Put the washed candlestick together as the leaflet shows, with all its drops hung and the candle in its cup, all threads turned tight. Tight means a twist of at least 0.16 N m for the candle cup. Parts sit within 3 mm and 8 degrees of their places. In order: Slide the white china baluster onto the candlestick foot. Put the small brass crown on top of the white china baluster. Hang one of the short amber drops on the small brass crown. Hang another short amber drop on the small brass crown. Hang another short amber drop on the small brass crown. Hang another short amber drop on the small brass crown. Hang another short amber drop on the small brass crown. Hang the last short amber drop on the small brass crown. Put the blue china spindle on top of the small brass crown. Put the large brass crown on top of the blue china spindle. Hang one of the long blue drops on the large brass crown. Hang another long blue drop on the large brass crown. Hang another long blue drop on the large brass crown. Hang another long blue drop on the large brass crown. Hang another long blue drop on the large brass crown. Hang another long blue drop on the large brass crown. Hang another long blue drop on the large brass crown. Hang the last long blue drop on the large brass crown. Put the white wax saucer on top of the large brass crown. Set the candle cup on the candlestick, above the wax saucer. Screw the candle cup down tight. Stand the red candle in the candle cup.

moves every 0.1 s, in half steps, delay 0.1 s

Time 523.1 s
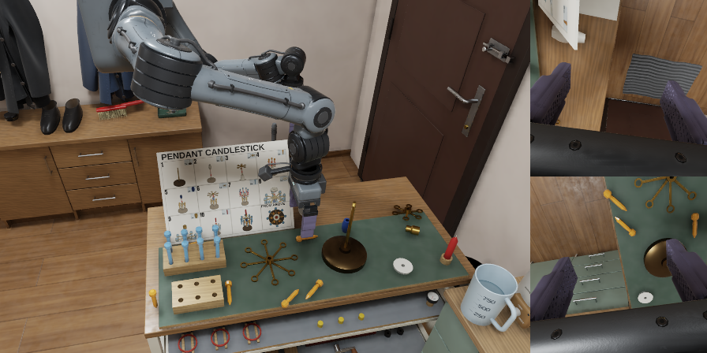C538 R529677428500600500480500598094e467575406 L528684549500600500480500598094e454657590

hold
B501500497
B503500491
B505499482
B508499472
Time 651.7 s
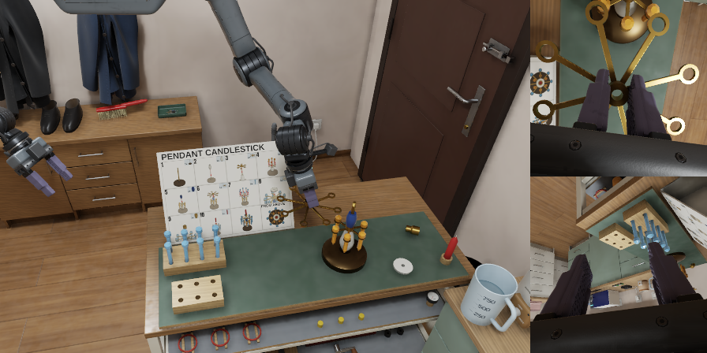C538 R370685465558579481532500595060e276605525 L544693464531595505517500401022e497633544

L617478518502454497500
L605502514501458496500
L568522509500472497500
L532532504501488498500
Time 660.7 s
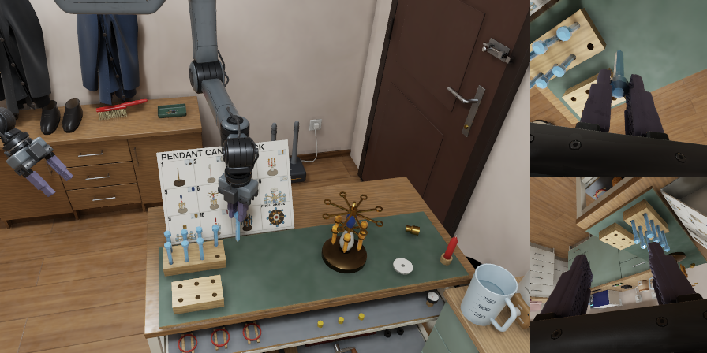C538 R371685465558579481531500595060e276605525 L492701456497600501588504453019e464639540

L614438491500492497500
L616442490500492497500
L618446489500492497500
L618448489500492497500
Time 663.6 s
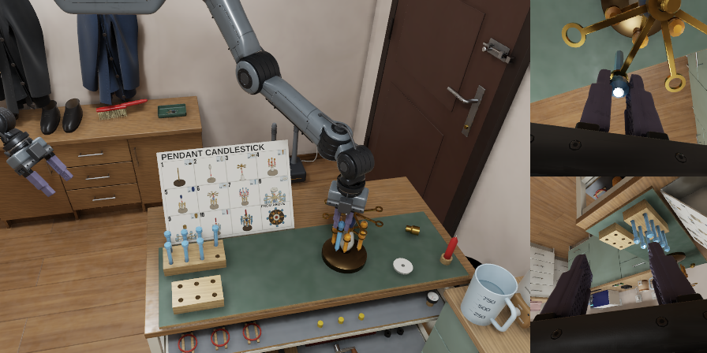C538 R371685465558579480532500595060e276605525 L560705451498600501595502468019e502623513

hold
hold
hold
L498500499500500500515
hold
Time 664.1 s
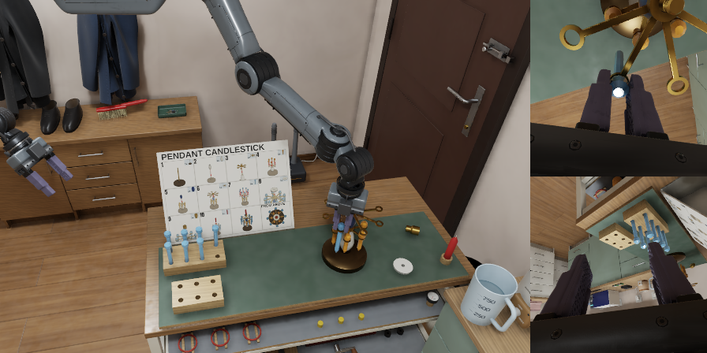C538 R371685465558579481531500595060e276605525 L560706450498600501595502468019e501623512

hold
hold
hold
hold
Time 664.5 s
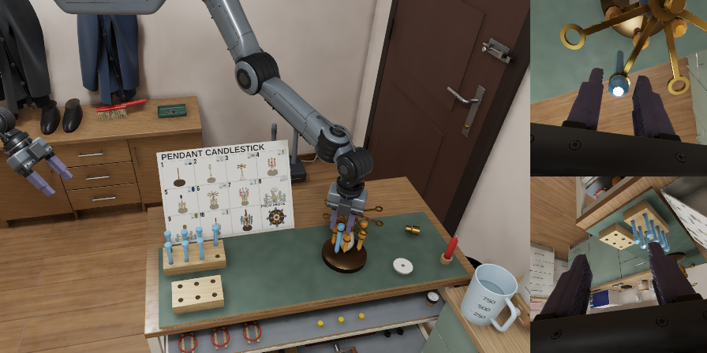C538 R371685465558579480531500595060e276605525 L560706450498600501595502468034e501623512

L500496500
L500480500
L500462500500500500508
L499448502
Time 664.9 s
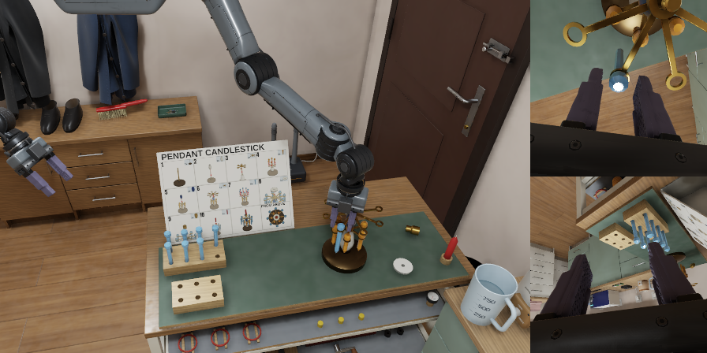C538 R371685465558579481531500595060e276605525 L560703450498600501595502468041e501623512

L490442503501504498500
L460454507501518496500
L429472514503534492500
L400496520506544489500
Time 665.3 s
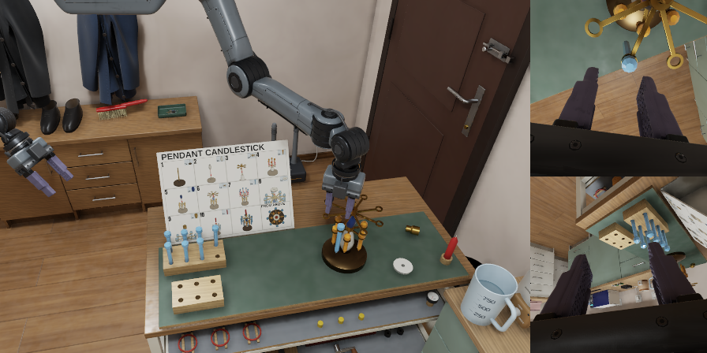C538 R371685465558579481531500595060e276605525 L554692451501600501591499459042e495628517

L386510521505550486500
L379520524508550486500
L379524524510548487500
L379528521508546489500
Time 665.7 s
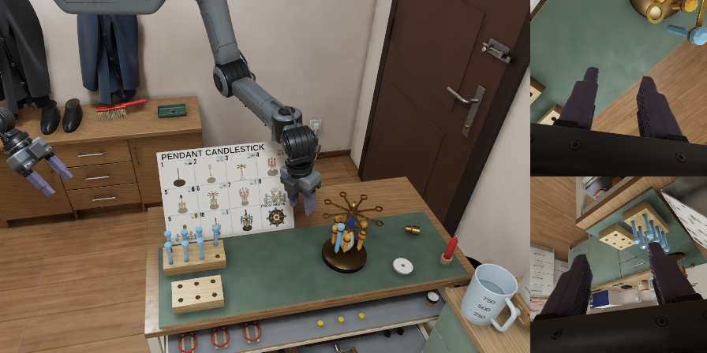C538 R371685465558579481531500595060e276605525 L530694456513599504570494429042e483636533

L379532521509546492500
L380532522510542493500
L380530522512538491500
L377530523510534493500
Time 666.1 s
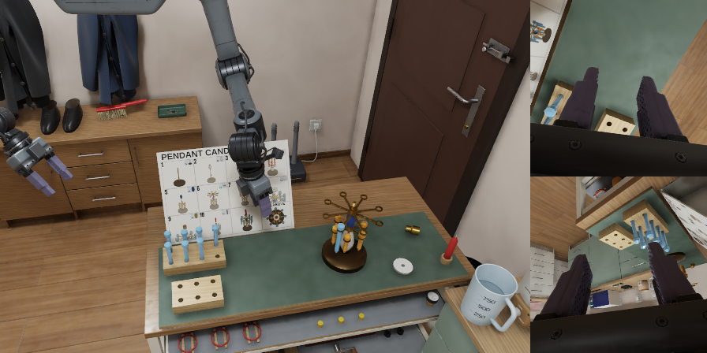C538 R371685465558579481531500595060e276605525 L500701462523597505540495409042e484637548

L379530521509530494500
L382528523508526496500
L390524522505520496500
L415518516504510498500
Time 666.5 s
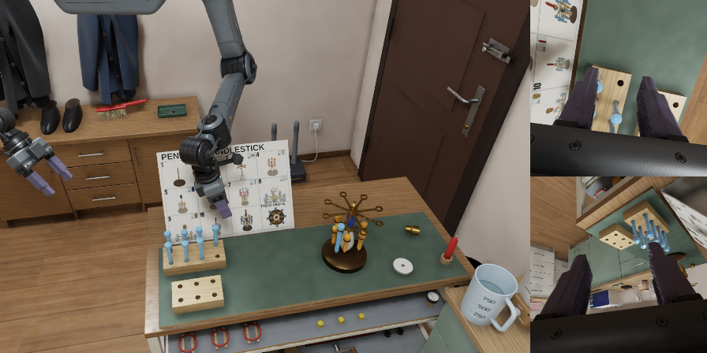C538 R371685465558579480532500595060e276605525 L477706466528596506523499403042e487636548

L443512509503504500500
L471506505
hold
hold
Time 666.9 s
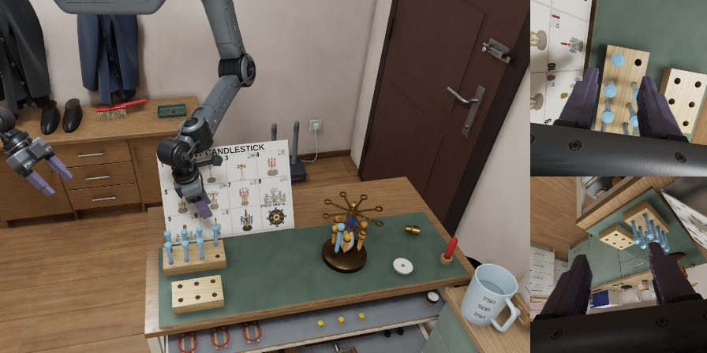C538 R371685465558579480531500595060e276605525 L467708468529595506520500402042e486636545

hold
L504516501
L512536501
L519556504
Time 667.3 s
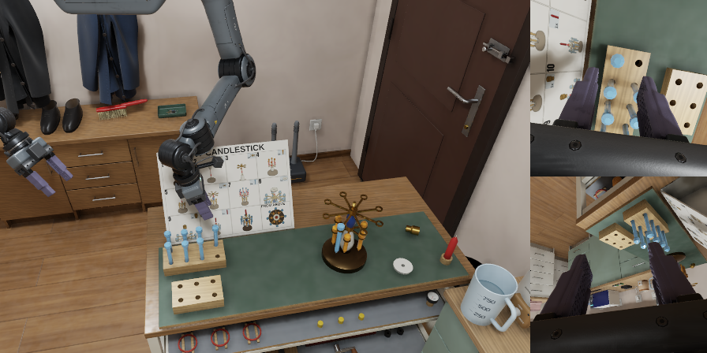C538 R371685465558579480531500595060e276605525 L468711468529595506520500402042e486636545

L521566506
L519560504
L515548504
L510536503
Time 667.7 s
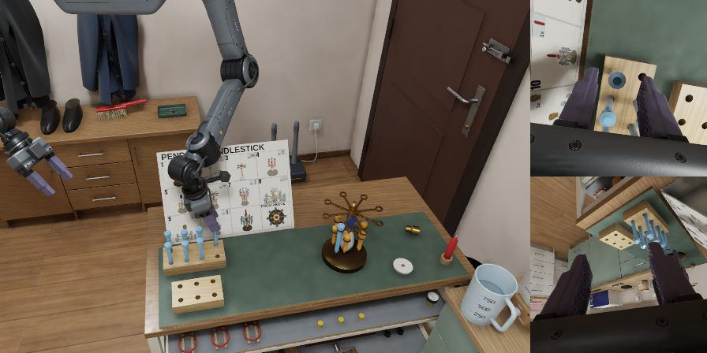C538 R371685465558579480532500595060e276605525 L472724469529595506520500402042e488636542

L508526503
L504512501
hold
hold
